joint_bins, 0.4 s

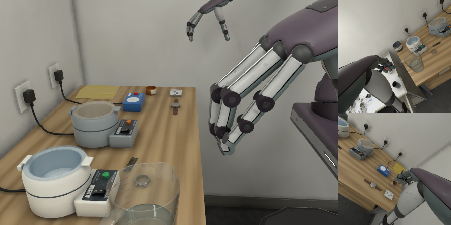R joints 6 -9 16 120 -33 38 24, 512 -268 1082, 0 0 -100, 100 0 0, 114, tips 15 -24 137, 21 109 141, 4 109 141, -13 110 136, -28 111 118. L joints -69 -30 -65 94 -47 62 0, 488 533 1118, 0 0 -100, -100 0 0, 114, tips 15 24 137, 21 -109 141, 4 -109 141, -13 -110 136, -28 -111 118. Torso joints 448. Camera 598 792 1259, 6 -91 -42, -100 -6 0

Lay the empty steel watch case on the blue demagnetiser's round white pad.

128 128 128 128 128 129 128 231 128 128 128 126 128 128 128 96 119 128 104 125 127 116 132 127 128 127 128 128 128 128 255 128 128 128 128 128 128 128 128 128 128 128 128 128 128 128 128
